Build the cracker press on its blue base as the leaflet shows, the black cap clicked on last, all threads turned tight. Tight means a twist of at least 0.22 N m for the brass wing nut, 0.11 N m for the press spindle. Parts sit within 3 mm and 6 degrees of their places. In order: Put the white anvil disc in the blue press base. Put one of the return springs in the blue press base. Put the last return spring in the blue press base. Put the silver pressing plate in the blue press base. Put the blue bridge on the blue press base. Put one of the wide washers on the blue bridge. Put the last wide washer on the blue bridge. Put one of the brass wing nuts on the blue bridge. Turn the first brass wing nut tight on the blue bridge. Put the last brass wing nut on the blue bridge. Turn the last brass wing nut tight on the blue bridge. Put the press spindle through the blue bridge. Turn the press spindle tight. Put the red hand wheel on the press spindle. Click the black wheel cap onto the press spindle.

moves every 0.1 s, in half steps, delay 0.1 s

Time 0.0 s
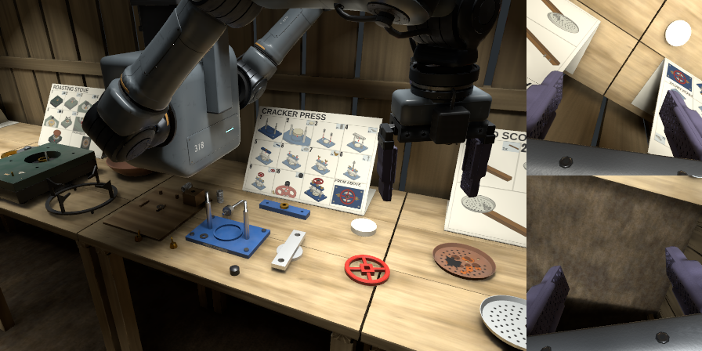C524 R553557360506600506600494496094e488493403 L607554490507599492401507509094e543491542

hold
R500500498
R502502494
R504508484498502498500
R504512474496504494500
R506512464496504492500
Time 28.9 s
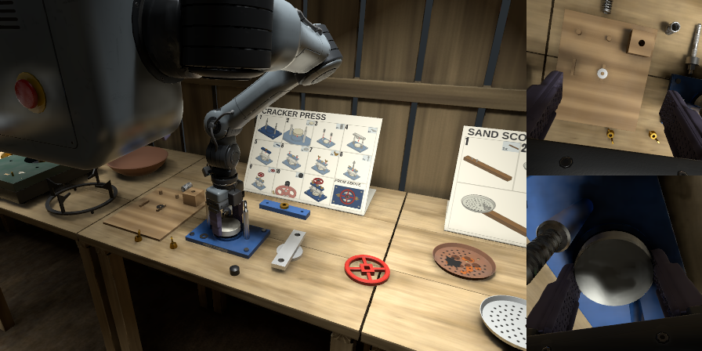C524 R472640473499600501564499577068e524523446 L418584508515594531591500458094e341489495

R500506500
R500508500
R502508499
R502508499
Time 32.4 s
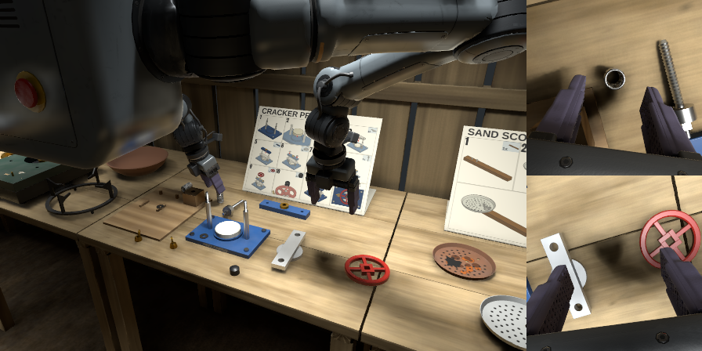C524 R541610446516596524584500445084e574506383 L458634522527593523564501423054e382520505

R500510500e498514496
Re500504500
hold
hold
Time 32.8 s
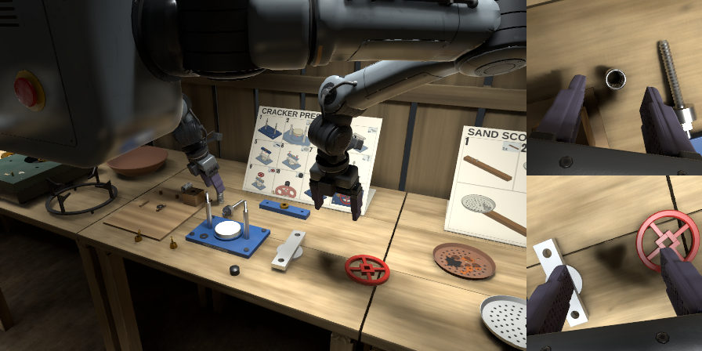C524 R542613446517595525583500444084e575509381 L458634522527593524564501423054e382520505

hold
hold
L504510503500502500490
L509520505497502499500
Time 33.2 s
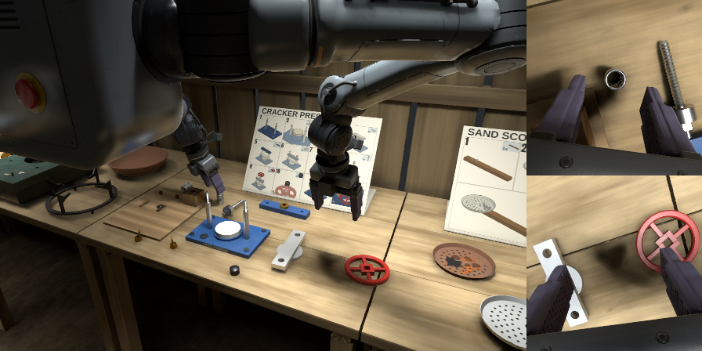C524 R542613446517595525583500444084e575509381 L458634522527593524564501423054e382520505

L511526506
L510526507
L506522504
L503514505
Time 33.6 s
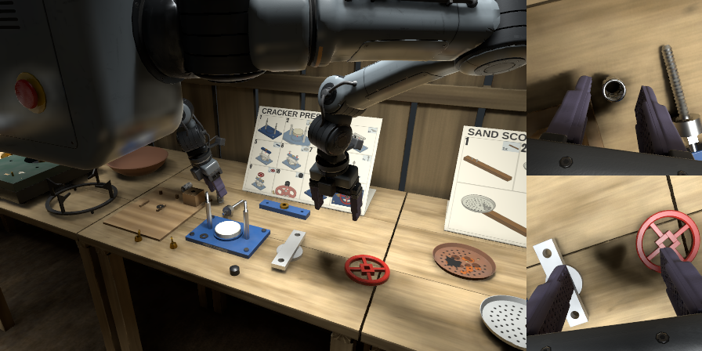C524 R542613446517595525583500444084e575509381 L460639523528593522563499423044e385524504

hold
L500502500
hold
hold
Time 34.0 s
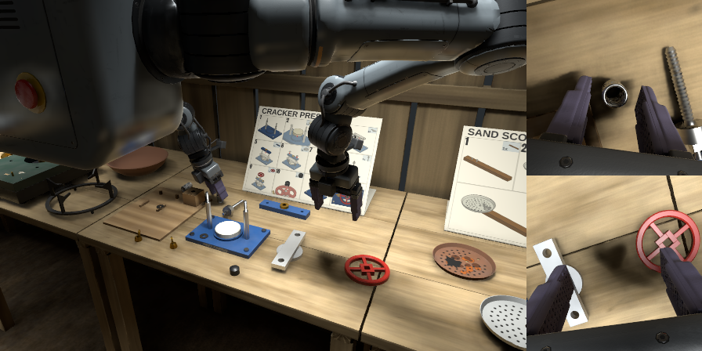C524 R542613446517595525583500444084e575509381 L461641524528593522563499423044e386526503

L500500500500500500460
L500500500500500500460
L500500500500500500460
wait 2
L500500500500500500469
hold
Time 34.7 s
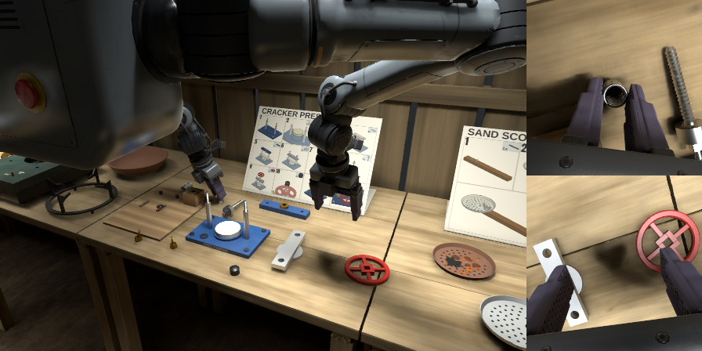C524 R542613446517595525583500444084e575509381 L461641524528593522563499423022e386526503

hold
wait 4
L501484497
L500466491
L499446465500502500500
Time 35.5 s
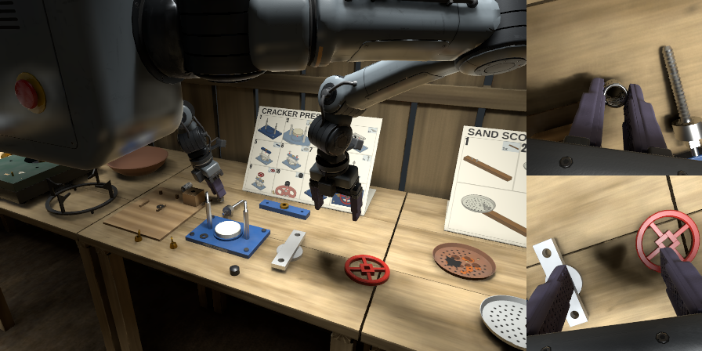C524 R542613446517595525583500444084e575509381 L461639524528593522563499423022e385525504

L496432435
L494426417501504502500e484452508
L495426410e492454506
L496426407500504500500e497458504
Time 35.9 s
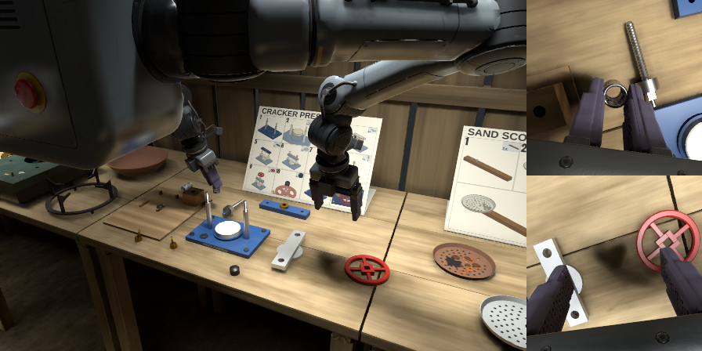C524 R542613446517595525583500444084e575509381 L460624509528593522562500421022e380516505

L495428405e506460504
L495428405498504501500
L496434411
L498460430501502502500
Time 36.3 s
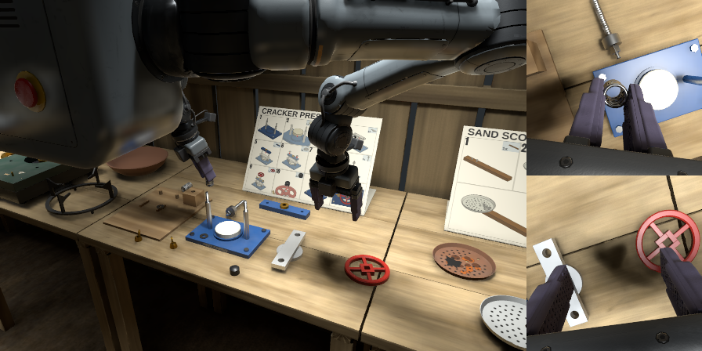C524 R542613446517595525583500444084e575509381 L459607488530593521559499419022e381507506

L499492452501502502500
L499510474
L498514492
hold
